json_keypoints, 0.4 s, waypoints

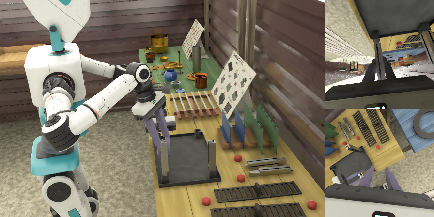R 375 -430 292, 24 0 -97, -72 -67 -18, 42. L 410 -294 137, -14 -85 -50, 99 -16 0, 26. Base. Camera 139 -1500 920, 20 88 -43, 97 -25 -6
{"right": {"points": [345.8, -430.5, 408.0, 397.0, -409.5, 297.1, 352.8, -451.1, 286.0]}, "left": {"points": [426.6, -191.4, 197.2, 432.6, -297.4, 136.9, 387.5, -290.1, 136.8]}, "base": [0.0, 0.0, 0.000]}

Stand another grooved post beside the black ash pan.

{"right": {"points": [346.4, -430.3, 408.4, 397.6, -409.3, 297.6, 353.4, -450.9, 286.5]}, "left": {"points": [426.5, -190.8, 176.0, 420.1, -295.0, 115.9, 399.9, -291.7, 115.9]}}
